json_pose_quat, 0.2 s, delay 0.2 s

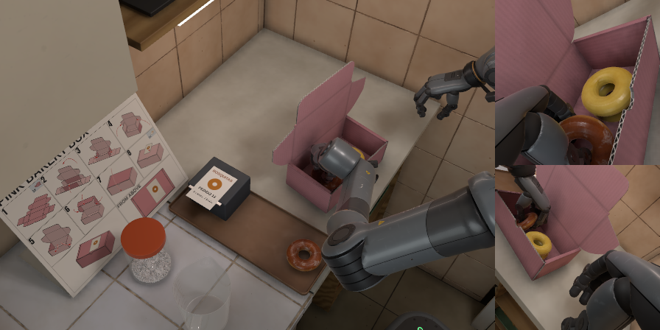R 436 -198 1049, 0 1 -100, 87 49 1, 28, tips 17 24 124, 25 69 124, 6 68 125, -13 40 67. L 530 80 926, -1 0 -100, -83 56 1, 14, tips 17 -31 123, 25 -59 125, 6 -63 125, -13 -40 66. Base. Camera 31 783 1995, 48 -41 -78, -65 -76 1
{"right": {"position": [0.436, -0.198, 1.049], "rotation": [0.002, -0.504, -0.863, -0.005], "gripper": 0.028, "thumb": [0.017, 0.024, 0.124], "index": [0.025, 0.069, 0.124], "middle": [0.006, 0.068, 0.125], "ring": [-0.013, 0.040, 0.067]}, "left": {"position": [0.530, 0.080, 0.926], "rotation": [0.005, 0.469, -0.883, -0.001], "gripper": 0.014, "thumb": [0.017, -0.031, 0.123], "index": [0.025, -0.059, 0.125], "middle": [0.006, -0.063, 0.125], "ring": [-0.013, -0.040, 0.066]}, "base": [0.000, 0.000, 0.000]}

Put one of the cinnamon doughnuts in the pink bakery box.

{"right": {"rotation": [0.002, -0.504, -0.863, -0.004], "gripper": 0.027, "thumb": [0.017, 0.024, 0.123], "index": [0.026, 0.069, 0.124], "middle": [0.006, 0.068, 0.124]}, "left": {"position": [0.536, 0.076, 0.908], "rotation": [0.004, 0.470, -0.883, -0.001], "gripper": 0.021, "thumb": [0.016, -0.027, 0.124], "index": [0.025, -0.065, 0.125], "middle": [0.006, -0.065, 0.125], "ring": [-0.013, -0.040, 0.067]}}
